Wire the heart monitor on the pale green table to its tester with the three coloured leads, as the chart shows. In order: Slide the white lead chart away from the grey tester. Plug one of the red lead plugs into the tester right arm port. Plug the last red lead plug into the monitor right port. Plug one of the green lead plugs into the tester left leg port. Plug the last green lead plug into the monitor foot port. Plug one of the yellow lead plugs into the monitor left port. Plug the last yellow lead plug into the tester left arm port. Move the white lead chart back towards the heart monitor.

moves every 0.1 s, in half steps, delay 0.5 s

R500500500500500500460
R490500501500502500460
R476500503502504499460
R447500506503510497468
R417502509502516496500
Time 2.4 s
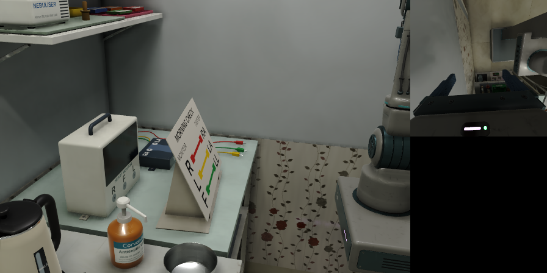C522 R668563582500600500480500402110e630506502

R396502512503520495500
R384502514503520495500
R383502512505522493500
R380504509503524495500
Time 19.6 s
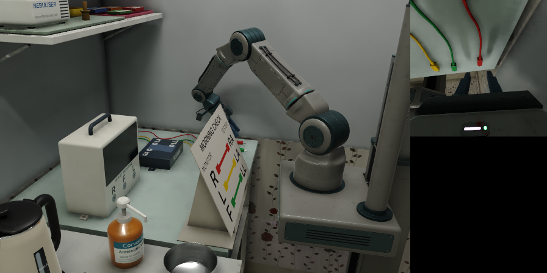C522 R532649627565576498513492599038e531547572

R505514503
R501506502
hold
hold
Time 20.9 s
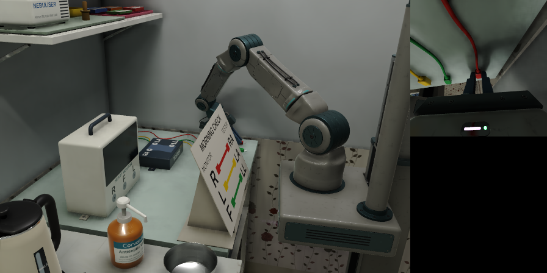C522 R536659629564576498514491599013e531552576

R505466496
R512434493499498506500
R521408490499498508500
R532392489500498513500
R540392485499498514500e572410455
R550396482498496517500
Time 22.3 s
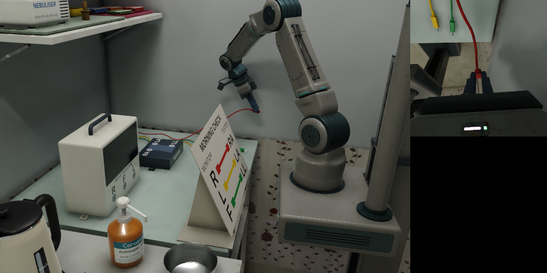C522 R552619623548588500511495599013e555521558

R545426486499498514500
R538440489499498511500
R529454491499498508500
R518468493498498507500
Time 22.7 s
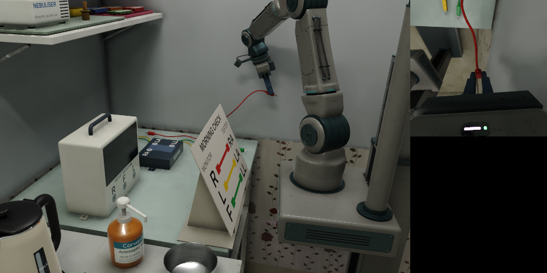C522 R564599620535594500509497600013e569511545

R510480497
hold
R503498500
hold
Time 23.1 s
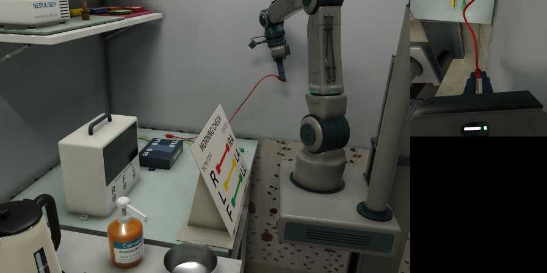C522 R573584617525597500507498600013e578507533

hold
hold
hold
hold
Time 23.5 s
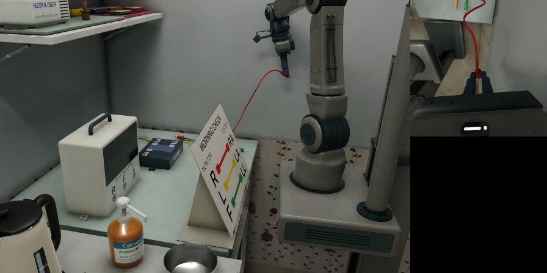C522 R575581617524597499506499600013e579507532

hold
hold
R483506496501500504500
R464514491499498508500
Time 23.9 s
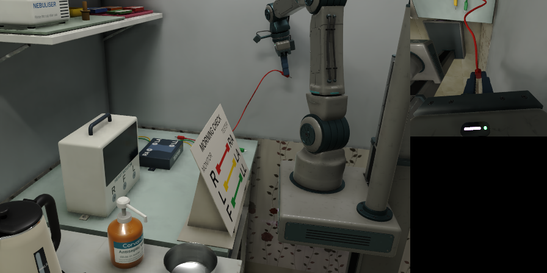C522 R575581617524597499507499600013e579507532

R433526486498494517500
R408534480498492523500
R391542476498492525500
R383544473497492528500
R382546474496492529500
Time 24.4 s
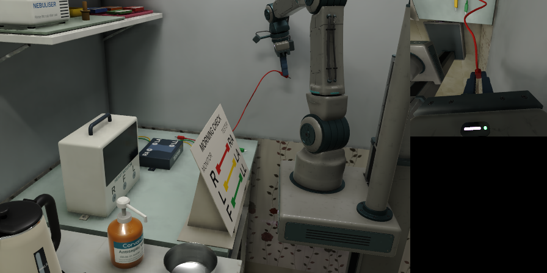C522 R573582616522598500507499600013e579507532

R382544474496492529500
R382542474496492529500
R380542472499492530500e487506519
R380542472499492530500
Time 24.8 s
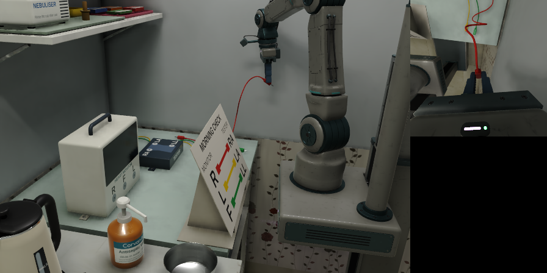C522 R554589612508600499501501600013e577507532

R383542473499492530500
R382542474496492529500
R382542474496492529500
R382542474497492531500
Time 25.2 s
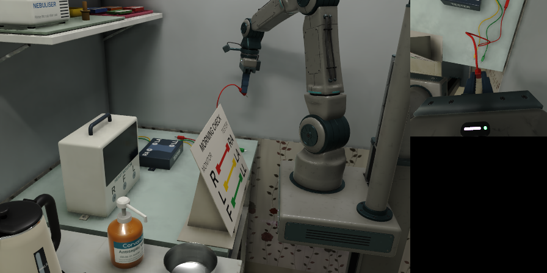C522 R531598606488599495495504600013e574507534

R380542472499492530500
R383542473499492530500
R382540474499492530500
R382540474497492531500e470536561
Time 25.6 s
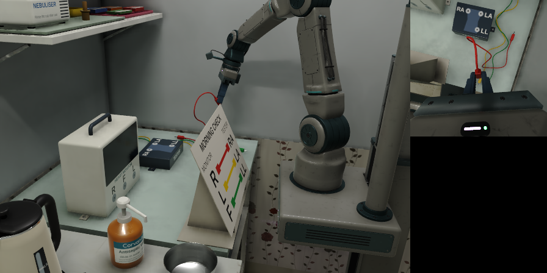C522 R504608600467594491488505599013e568510541

R382540474497492531500e471544568
R387544474497492528500e471552574
R394548476499492527500
R410552479499492524500
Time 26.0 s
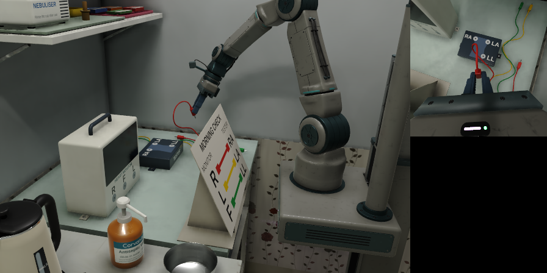C522 R483615594452587488483504598013e563513547

R428554485500494521500
R447548490498496517500
R461540494497498513500
R475528495499498508500
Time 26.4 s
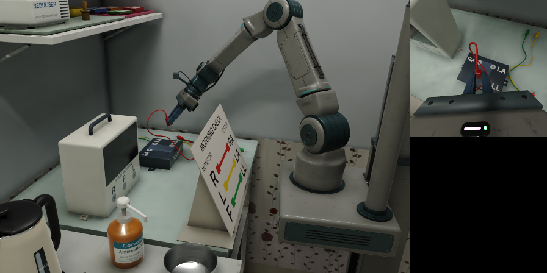C522 R458625588436575482476502597013e554525563

R485518497
R494508499
hold
hold
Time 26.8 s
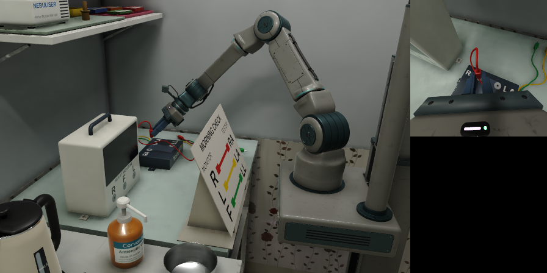C522 R447634585429567479472500596013e551534574

R500500500
hold
R500500500498494501500
R500500500498484501500
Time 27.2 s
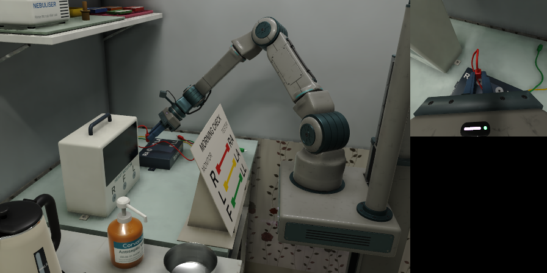C522 R444638584427565479472500596013e550540579

R500502500498474501500
R500500500500466500500
R501500502500462500500
R501500502500460500500
R503502500498462501500
R501502502498462501500
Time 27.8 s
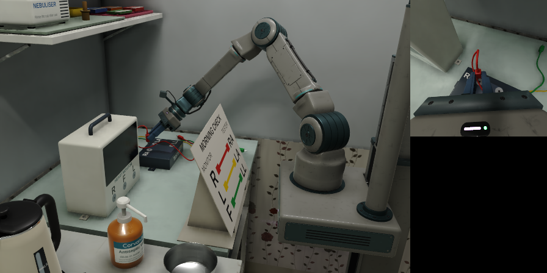C522 R444638584428565475468500595013e550541579

R501502502498462501500
R500502500500460500500
R502500499500466500500
R502500499500472500500
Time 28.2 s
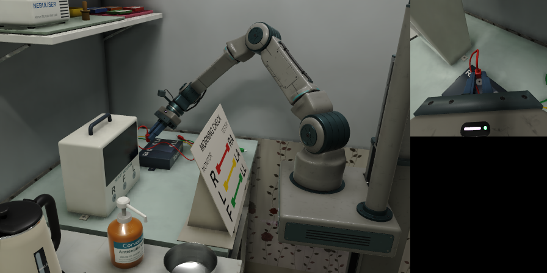C522 R444638584436565458445500584013e544545580

R501500502498482501500
hold
hold
hold
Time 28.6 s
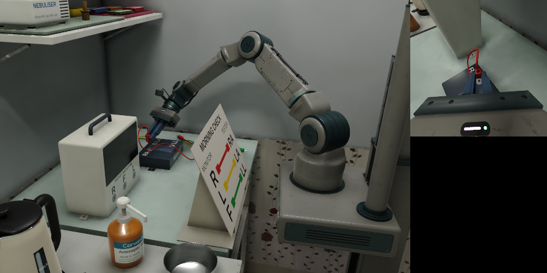C522 R445638585449564442425500566013e539552582

hold
R500502500
R500506500
R501510502
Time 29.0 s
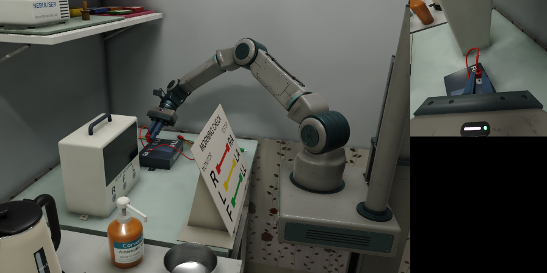C522 R445638585458563435416500555013e536557583

R501512502
R503512500
R503512500
R501512502
R500512500
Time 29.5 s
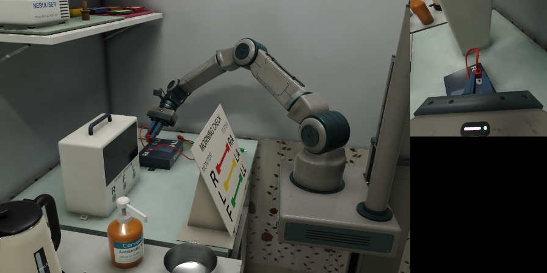C522 R445639585457563436416500555013e536557583

R500512500
R500512500
R500512500
R500514500
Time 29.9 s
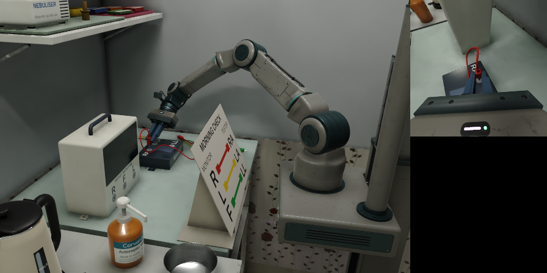C522 R445641585457563435416500555013e535559584

R500516500
R500518500
R500516500
R500520500
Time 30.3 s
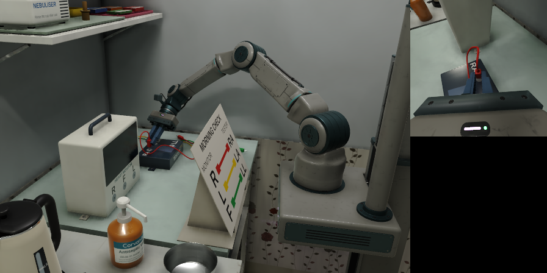C522 R445644585457563435416500555013e535560584

R500524500
R500526500
R500520500
hold
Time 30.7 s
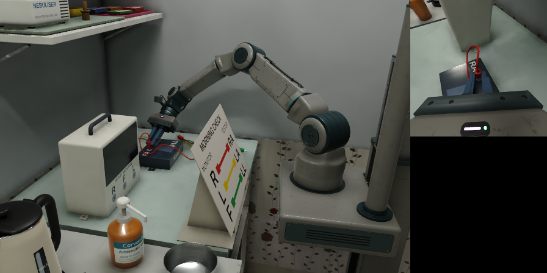C522 R445645585457563435416500555013e535562585

hold
R500508500
R500498500
R500496500
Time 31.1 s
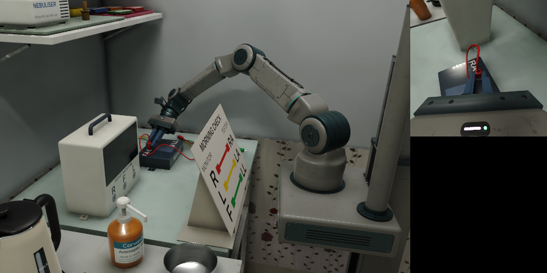C522 R445646585457562435416499555013e535563585

hold
hold
R500496500500500500519
hold
hold
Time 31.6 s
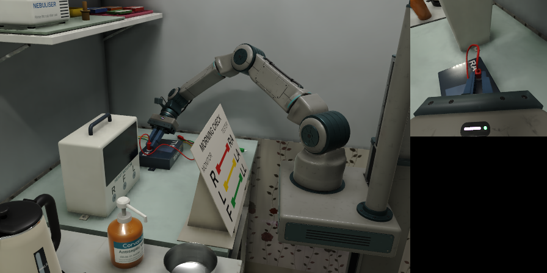C522 R445646585457563435416500555013e535562585

hold
R504496505
R512484514503498500500
R521468532508494501506
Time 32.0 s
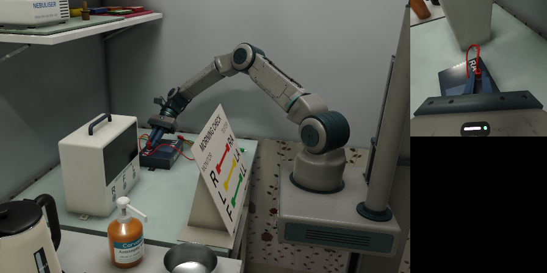C522 R445646585458564436416500555021e534561584

R534454550517488502500
R536454556524482501500
R531468550530478501500
R522486539531474500500
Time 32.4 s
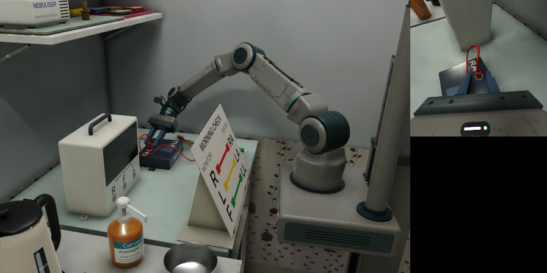C522 R446645586458564436416500555032e535561584

R520494536533474501500
R520492536533474501500
R520490536534474503500
R521492537533474501500
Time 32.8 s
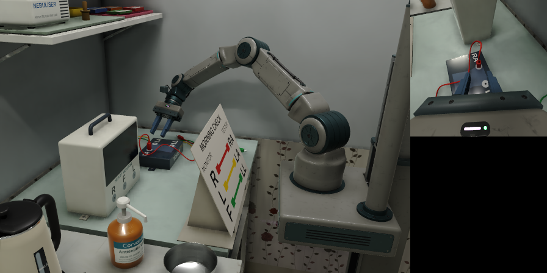C522 R452637595462571441412492547038e537556583

R519492539533474501500
R518490537534476500500e508476488
R518490537535476502500e510474487
R518492537534474503500
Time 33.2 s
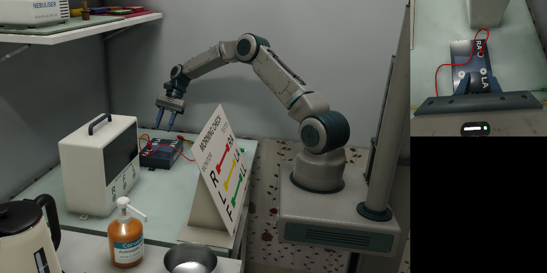C522 R456635603472584454405481524038e537551580

R518496537534474503500
R516500538533474501500
R518504540534476500500
R518512540534476500500
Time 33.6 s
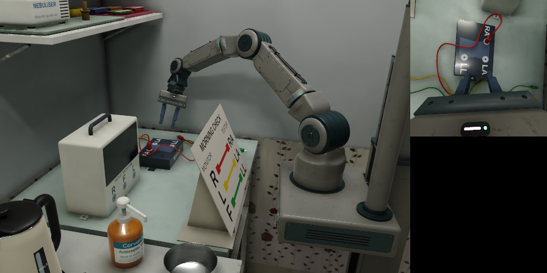C522 R459633610477592468403477505038e537548578

R516518538534474503500
R516524538534474503500
R518528540534474503500
R515534537534476500500
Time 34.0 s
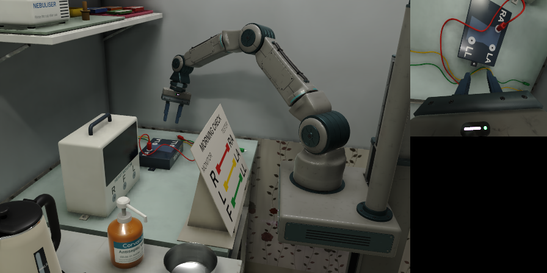C522 R463633618479597486404477482038e539544575

R516536538534476500500
R514536535533476501500
R514532535531478503500
R512528529525480502500
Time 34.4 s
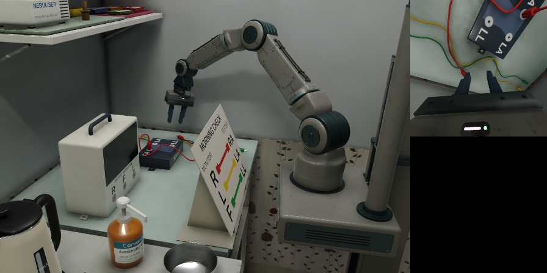C522 R466637626478597505410482461038e541540573

R509524524520484502500
R507516518515488503500
R505510512511492501500
R502506506
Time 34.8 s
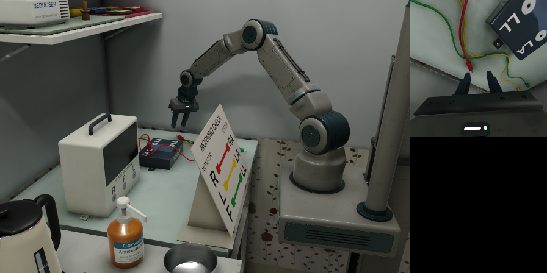C522 R469644633474594523418492443038e541540572

hold
hold
hold
R498508501
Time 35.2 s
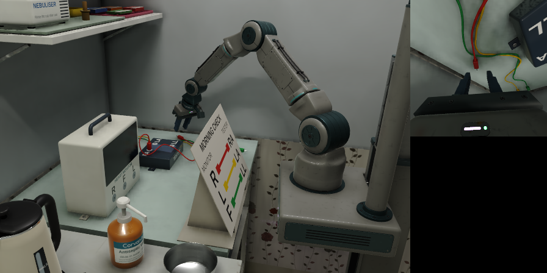C522 R471648638470590532425499434038e540540573

R500518503
R499532506
R498536507
R497536505
R498532504503500500500
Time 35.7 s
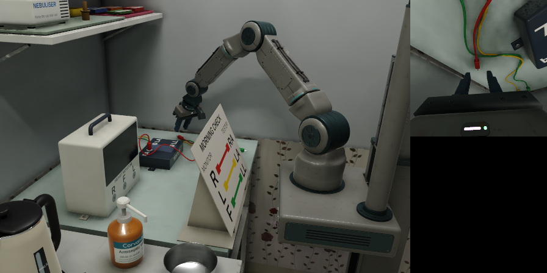C522 R471649638470589533426500433038e540541573

R500522503
R501514502500500500500
hold
R500502500
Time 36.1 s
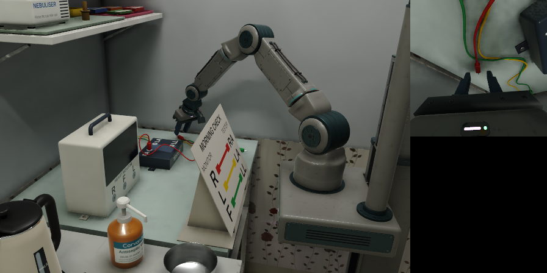C522 R471654639470589533425500433038e538544575

hold
R500500500500500500462
hold
hold
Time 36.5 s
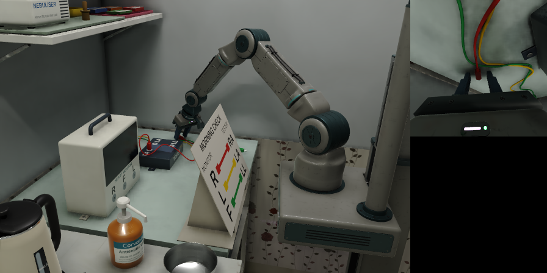C522 R470659640470589534426500433038e536547576

hold
hold
R500500500
hold
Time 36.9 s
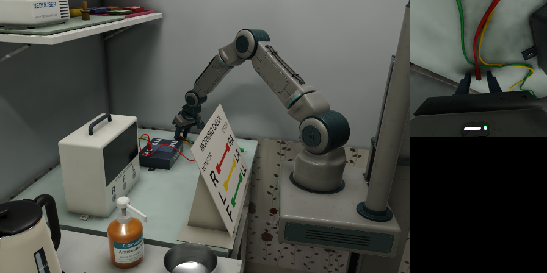C522 R470660640470589534426500433013e536547576

hold
R500484497500498500500
R499464493500496500500
R496432483500492500500
R493412470500488500500
R489402446500482500500
R487410425500478500500
R481424406500472500500
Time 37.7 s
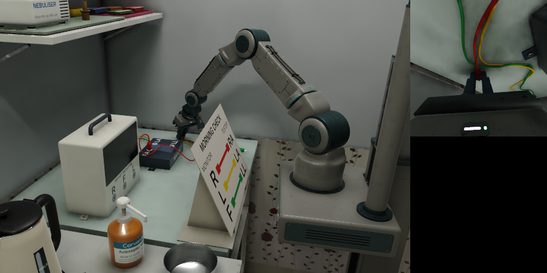C522 R470658640469589534426500433013e537545575

R480436395500470500500
R480448389500472500500
R479458385500474500500
R478470380499476498500e518468459
